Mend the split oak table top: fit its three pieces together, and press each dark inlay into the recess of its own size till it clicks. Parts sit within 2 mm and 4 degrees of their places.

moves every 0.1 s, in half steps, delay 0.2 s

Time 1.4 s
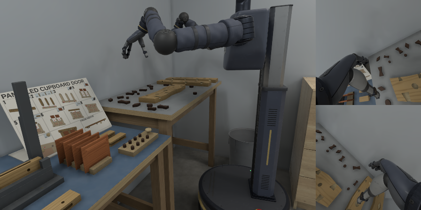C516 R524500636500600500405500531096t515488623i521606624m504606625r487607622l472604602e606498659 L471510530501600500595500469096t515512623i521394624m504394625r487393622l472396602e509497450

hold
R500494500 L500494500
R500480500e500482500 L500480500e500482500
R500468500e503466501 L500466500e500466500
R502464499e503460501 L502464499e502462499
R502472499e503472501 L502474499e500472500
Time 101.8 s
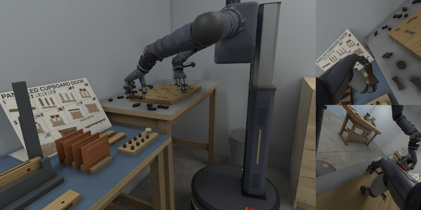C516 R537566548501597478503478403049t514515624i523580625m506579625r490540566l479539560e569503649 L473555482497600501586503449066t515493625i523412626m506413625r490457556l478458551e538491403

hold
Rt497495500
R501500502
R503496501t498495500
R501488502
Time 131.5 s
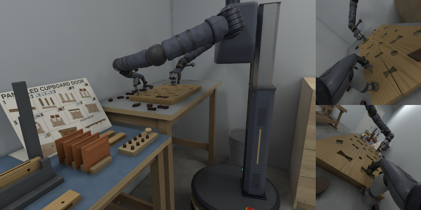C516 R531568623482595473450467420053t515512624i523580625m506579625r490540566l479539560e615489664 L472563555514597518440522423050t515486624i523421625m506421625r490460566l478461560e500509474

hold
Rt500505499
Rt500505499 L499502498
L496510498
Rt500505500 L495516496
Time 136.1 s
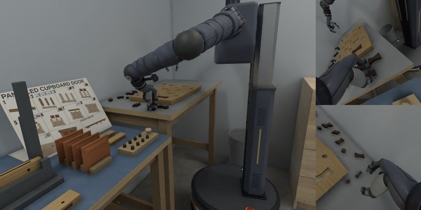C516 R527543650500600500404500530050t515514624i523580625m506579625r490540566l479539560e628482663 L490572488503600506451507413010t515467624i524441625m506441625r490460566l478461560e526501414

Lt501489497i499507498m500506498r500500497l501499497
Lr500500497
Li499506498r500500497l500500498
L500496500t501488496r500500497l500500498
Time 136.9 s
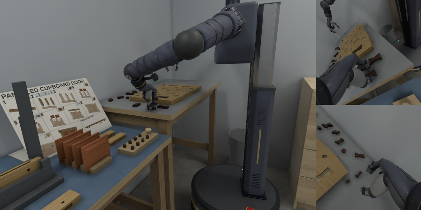C516 R527543650500600500404500530050t515514624i523580625m506579625r490540566l479539560e628482663 L490571489503600506451507413008t515466624i523443625m507443625r490460559l479460553e526501413

L487466583500502500500r499499499l500499499
L485484594
L485496598
L484498596
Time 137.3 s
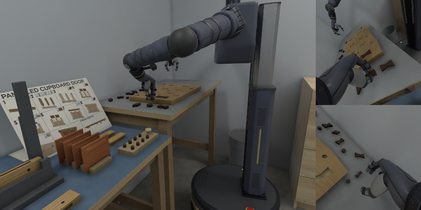C516 R528543650500600500404500530050t515514624i523580625m506579625r490540566l479539560e628482663 L488561500503600506451507413008t515466624i523443625m507443625r490459557l478459552e520500418

L486498595500502500500
L487500597e458510578
L485502598e462506580
L485502591501500502500
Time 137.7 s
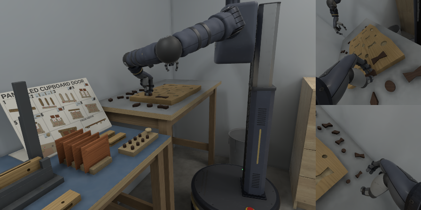C516 R527543650500600500404500530050t515514624i523580625m506579625r490540566l479539560e628482663 L485560522504600506450507414008t515466624i523443625m507443625r490458556l478459551e510505434

L491506566
L495510539
L498508516501500502500
hold
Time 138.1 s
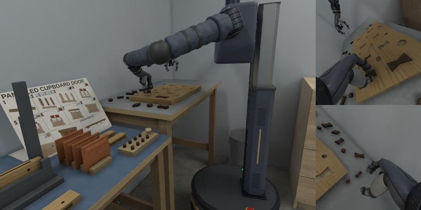C516 R527544651500600500404500530050t515514624i523580625m506579625r490540566l479539560e628482663 L482561541504600506449507414008t515466624i523443625m507443625r490458556l478459551e503506450

hold
hold
L498510501
L497518499500498500500
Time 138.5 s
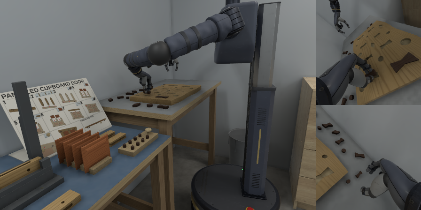C516 R527543650500600500404500530050t515514624i523580625m506579625r490540566l479539560e628482663 L482562543503600506449507414008t515466624i523443625m507443625r490458556l478459551e502507452

L497518499
L500512500
L501506502t502489497m499506497r500499499
L500504500
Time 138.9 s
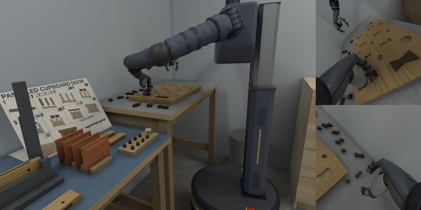C516 R527543650500600500404500530050t515514624i523580625m506579625r490540566l479539560e628482663 L481565543503600506450507414008t515466624i523443625m507443625r490458556l478459551e503509453

hold
hold
Lt501494498i500503499m500503498
L502502499t500499500i500500501m501500500
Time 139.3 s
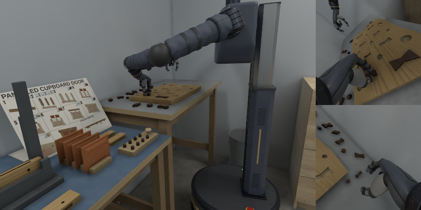C516 R528543650500600500404500530050t515514624i523580625m506579625r490540566l479539560e628482663 L481566543503600506450507414008t515466624i523443625m506443625r490457556l478458551e503509453

L502500499t500502500i500499500m500499500
L500496500t500503500i500498499m500497500
L501484502502500499500t500504500i500496499m499497500
L501472504t500506500i500492500m500493500r500501502l500501502
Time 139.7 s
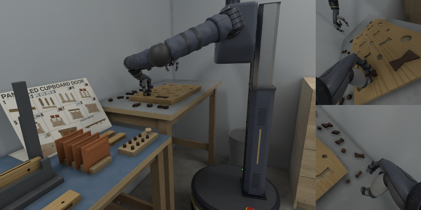C516 R527543650500600500404500530050t515514624i523580625m506579625r490540566l479539560e628482663 L481566543503600506450507414011t515468624i524442626m507441625r490457556l478458551e503509453

L501478502t500503500r500502506l500501504
Lm500496500r500501505l500501503
Ll501501505
Lr500500502
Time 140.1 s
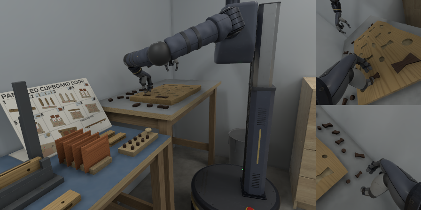C516 R527543650500600500404500530050t515514624i523580625m506579625r490540566l479539560e628482663 L482561543504600507450508414023t514473624i524435625m507435625r490459560l478460554e503508453

L499500503r500500502l501501504
L505500516503500498500r500500502l500500502
L509502525r500500502
L508514519502500499500r500500502l500500501e498502511
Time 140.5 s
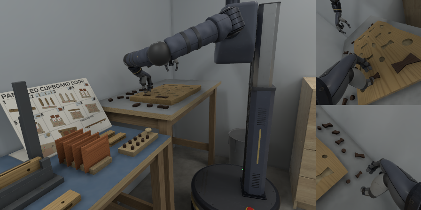C516 R527543650500600500404500530050t515514624i523580625m506579625r490540566l479539560e628482663 L482561544504600507450508414023t515472624i524434625m507434625r490459563l479461559e502508453

L502526506
L499528498r500501501
L501528497r500501501
L501528497t500502501
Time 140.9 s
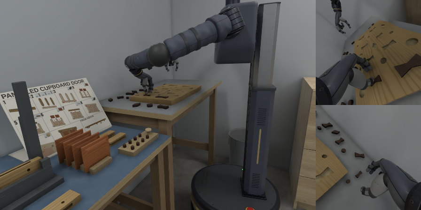C516 R527543650500600500404500530050t515514624i523580625m506579625r490540566l479539560e628482663 L483564547505600509450510414023t515472624i524434625m507434625r490459565l478461560e502509455

L502528499
Lt500504502
hold
L503524498t499510502i500495500m500495500
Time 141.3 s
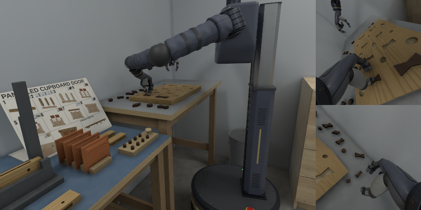C516 R528543650500600500404500530050t515514624i523580625m506579625r490540566l479539560e628482663 L482565547504600509450509414021t515470623i524434625m507434625r490460566l478461560e502509456

L503506498t499521501i500486500m500486500
L502486492t500524501
L503478460t501524500
L507476426500502500500t500505500
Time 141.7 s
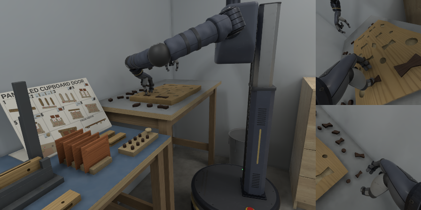C516 R528544650500600500405500530050t515514624i523580625m506579625r490540566l479539560e628482663 L483564547504600508450509414040t514480624i524425626m507425625r490460566l478461560e502509456

L510486410498502501500t500495500
L509494408497502502500t500492500e525480429
L507500409497504502500e529480431
L508502411496504501500e530484437
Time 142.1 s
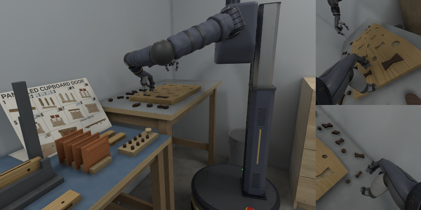C516 R528543650500600500404500530050t515514624i523580625m506579625r490540566l479539560e628482663 L484560531504600507449508414055t515490625i524420625m507420625r490460566l478461560e505507444

L510506410e534486439
L508510414497502502500e535486444
L504518440
L502522470
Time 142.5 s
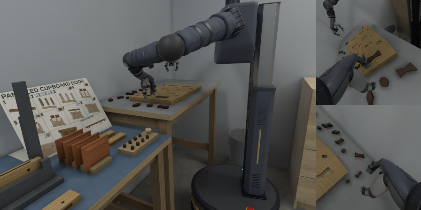C516 R527543650500600500404500530050t515514624i523580625m506579625r490540566l479539560e628482663 L486561511502600505448505415052t515487624i524420625m507420625r490460566l478461560e513503429

L499514491
hold
hold
L502500499
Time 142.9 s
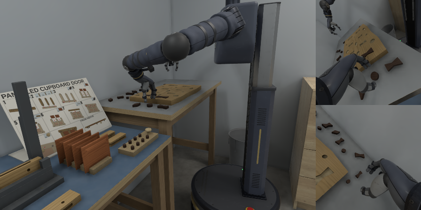C516 R527543650500600500404500530050t515514624i523580625m506579625r490540566l479539560e628482663 L486564505502600504447504415052t515487624i524420625m507420625r490460566l478461560e516502423

hold
hold
L498518501500502500500t500492500i500508500m500508500
L497534499t500489500i500512500m500512500
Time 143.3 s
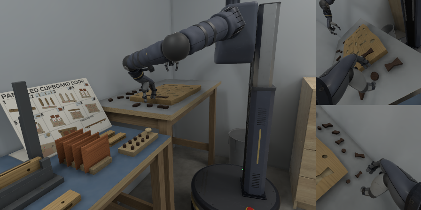C516 R527543650500600500404500530050t515514624i523580625m506579625r490540566l479539560e628482663 L486564505502600504447504415052t515487624i524420625m507420625r490460566l478461560e516502423

L499536498t500489500i500512500m500512500
L499526498t500491500i500505500m500505500
L500516500t500497500i500504500m500504500
Lt500501500i500501500m500501500
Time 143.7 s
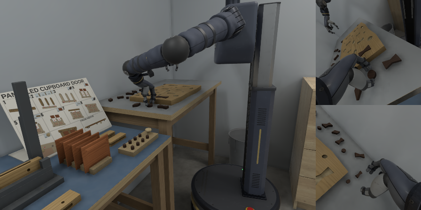C516 R527543650500600500404500530050t515514624i523580625m506579625r490540566l479539560e628482663 L486571505502600504446504416029t515476624i524432625m507432625r490460566l478461560e516505425

Lt500496499i499504499m500504499r500500499l501500499
Lt501490497i499505498m500505498r500500497l501500497
Lt501487497i499506499m499505498
Lr500500497l501500497
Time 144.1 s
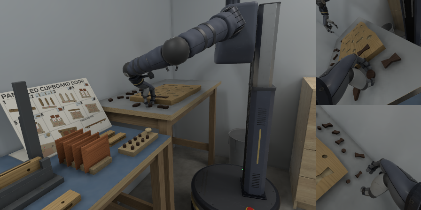C516 R527543650500600500404500530050t515514624i523580625m506579625r490540566l479539560e628482663 L486572505502600504446504416027t515475624i523434625m507434625r490460565l479461559e516506425

Lt501488497i499507498m500506498r500500497l501500497
hold
L500496500r500500497l500500498
L500478500
